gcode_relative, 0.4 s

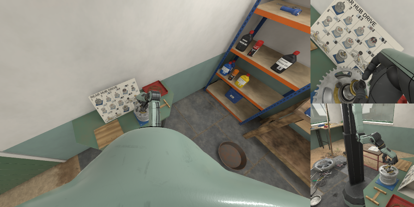R 582 76 201, 0 -1 -100, 75 66 0, 12, tips 23 34 128, 23 78 131, 8 52 89, -13 48 80. Base. Head -3 58. Camera 98 -4 992, 53 -3 -85, -5 -100 0

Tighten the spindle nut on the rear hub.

G91 G1 X-0.2 Y2.6 Z-0.1 A-0.1 B0.1 C35.8 S12.2
